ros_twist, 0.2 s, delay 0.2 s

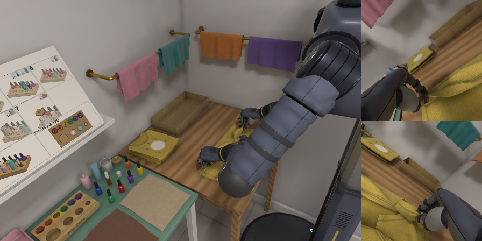R 357 -194 77, 30 -6 -95, 93 -18 31, 0, tips 15 39 125, 22 52 126, 4 49 126, -13 47 122, -27 49 109. L 437 84 44, 30 -3 -95, -95 9 -30, 0, tips 15 -36 125, 21 -50 126, 8 -50 126, -13 -47 121, -27 -49 110. Base. Camera 95 819 858, 43 -70 -58, -88 -47 -8

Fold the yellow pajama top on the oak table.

right_twist: {linear: {x: -0.032, y: 0.003, z: -0.073}, angular: {x: -0.02, y: -0.10, z: -0.12}}
right_gripper: {position: 0.000}
right_thumb: {thumb_x: 0.000, thumb_y: 0.000, thumb_z: 0.000}
right_index: {index_x: 0.000, index_y: 0.000, index_z: 0.000}
right_middle: {middle_x: 0.000, middle_y: 0.000, middle_z: 0.000}
right_ring: {ring_x: 0.000, ring_y: 0.000, ring_z: 0.000}
right_little: {little_x: 0.000, little_y: 0.000, little_z: 0.000}
left_twist: {linear: {x: -0.015, y: 0.003, z: -0.029}, angular: {x: -0.01, y: -0.11, z: 0.00}}
left_gripper: {position: 0.000}
left_thumb: {thumb_x: 0.000, thumb_y: 0.000, thumb_z: 0.000}
left_index: {index_x: 0.000, index_y: 0.000, index_z: 0.000}
left_middle: {middle_x: 0.000, middle_y: 0.000, middle_z: 0.000}
left_ring: {ring_x: 0.000, ring_y: 0.000, ring_z: 0.000}
left_little: {little_x: 0.000, little_y: 0.000, little_z: 0.000}
cmd_vel: {linear: {x: 0.000, y: 0.000}, angular: {z: 0.00}}
